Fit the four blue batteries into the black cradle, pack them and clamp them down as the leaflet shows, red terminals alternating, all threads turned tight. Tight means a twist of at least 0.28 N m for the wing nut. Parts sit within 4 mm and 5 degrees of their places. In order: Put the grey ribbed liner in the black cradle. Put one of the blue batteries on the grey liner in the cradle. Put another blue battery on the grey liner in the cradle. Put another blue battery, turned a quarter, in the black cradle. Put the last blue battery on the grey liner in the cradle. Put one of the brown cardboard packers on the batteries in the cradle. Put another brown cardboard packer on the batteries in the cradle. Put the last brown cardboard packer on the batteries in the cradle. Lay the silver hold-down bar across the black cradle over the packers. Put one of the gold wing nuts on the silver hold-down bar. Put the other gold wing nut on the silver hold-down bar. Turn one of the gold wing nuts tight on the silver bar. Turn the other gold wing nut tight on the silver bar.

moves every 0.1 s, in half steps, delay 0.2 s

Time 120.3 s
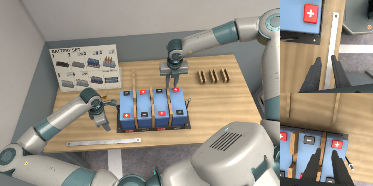C556 R531706399500600501600500504031e609608381 L442734346506600495524494403035e382662286

R567502618 L484576467508530507500
R567504618500500500504 L490556475507520504500
R567504618e514536513 L494532485
R565504618503500499504
R563504613
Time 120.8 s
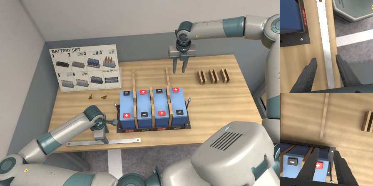C556 R544706423500600499600500504038e617616384 L439749340501600500505500400050e381667279

R557504604503500499507
R547502584
R536500561
R522500533
hold
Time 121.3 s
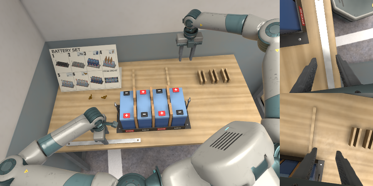C556 R555707444500600499600500504049e616623387 L438750340501600500504500400050e381667279

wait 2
L503498499
hold
R501498498
L503500499
L501516498499502502500
L501534498
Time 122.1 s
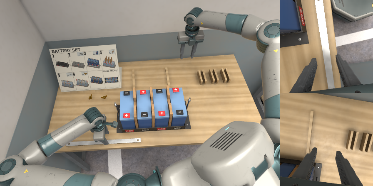C556 R556707446500600500600500504049e616623387 L438750340501600500504500400050e381667279

L501556496
L501566498500500500492
L503564499
L503552499
L503532499
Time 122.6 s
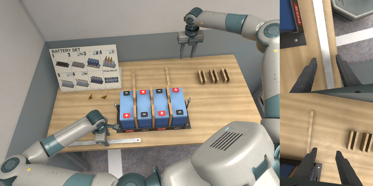C556 R556707446500600500600500504049e616623387 L438760340500600500504500400042e381672280

hold
hold
hold
hold
L501498498500500500460
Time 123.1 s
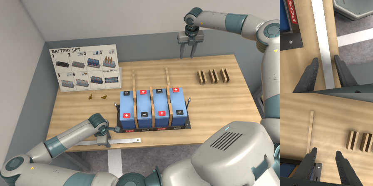C556 R556707446500600500600500504049e616623387 L438765340500600500504500400042e382674281

L501498498500500500460
L501498498500500500471
hold
L503498499
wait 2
L503476499
L503452499
L504414501e494462498
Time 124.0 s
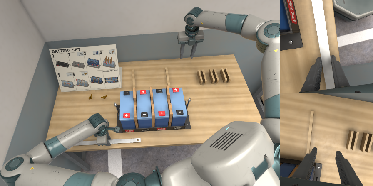C556 R556707446500600500600500504049e616623387 L438765339500600500504500400023e382673281

L506386500
L513366505
L520358509
L527356514
L533356516
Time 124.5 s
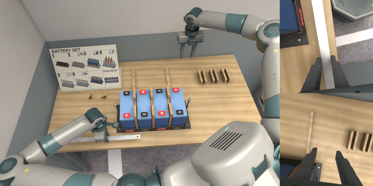C556 R556707446500600500600500504049e616623387 L439746340501600500504500400023e381665280

L540358518
L551366524e520442570
L572390537
L595418550
L614450561
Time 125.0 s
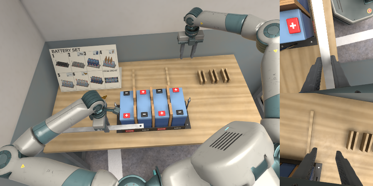C556 R556707446500600500600500504049e616624387 L447717344501600500504500400023e383654291

L623474566
L629488568
L631494567
L631496567
L630498566e602490620
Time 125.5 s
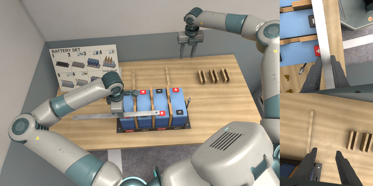C556 R556707446500600500600500504049e616624387 L470709358500600499504499400023e398650321

L629498568e608490611
L629498568e609490601
L623502566
L614510561
L586522545
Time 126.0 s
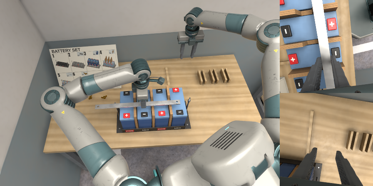C556 R556707446500600500600500504049e616623387 L497709372500600499504499400023e421647344

L554528527
L525522513
hold
hold
L501498498502498501500
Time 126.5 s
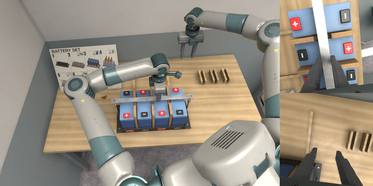C556 R556707446500600500600500504049e616623387 L512714380500600499504499400023e432650352

hold
hold
hold
L499498497
L497502497
